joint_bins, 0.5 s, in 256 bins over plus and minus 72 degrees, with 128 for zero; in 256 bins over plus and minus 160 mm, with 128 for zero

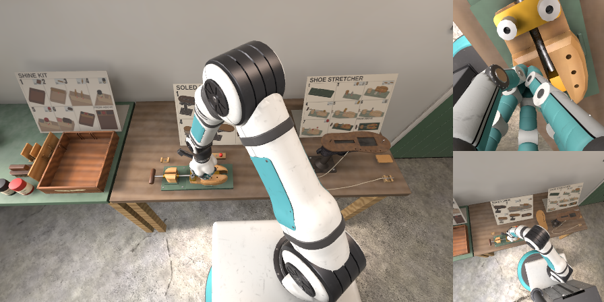R joints -36 41 117 0 22 115, 426 262 81, 0 0 -100, 18 -98 0, 5, tips 0 -13 149, 7 -4 151, 5 7 151, -7 8 152, -7 -3 151. Torso joints 745. Base. Camera 9 185 918, 54 -1 -84, -3 -100 0

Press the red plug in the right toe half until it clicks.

128 126 129 128 129 128 0 128 127 128 130 128 128 126 128 127 128 128 128 127 128 128 128 128 128 128
